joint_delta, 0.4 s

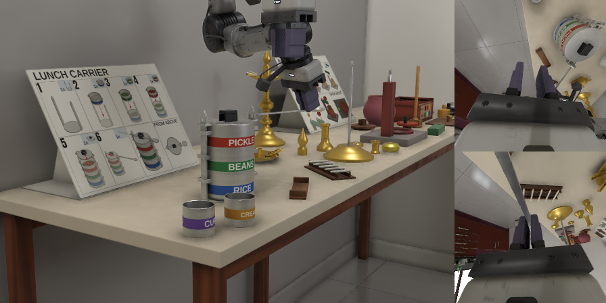R joints -12 4 -60 103 14 -100 82, 73 71 185, -38 11 -92, -34 -94 3, 7. L joints 57 43 -96 124 53 -81 -114, 335 153 312, 0 1 -100, -34 -94 -1, 26. Torso joints 664. Base. Camera 1327 684 331, -82 -55 -18, -56 83 0

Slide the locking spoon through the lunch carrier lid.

R501501502499501501498499 B500500500
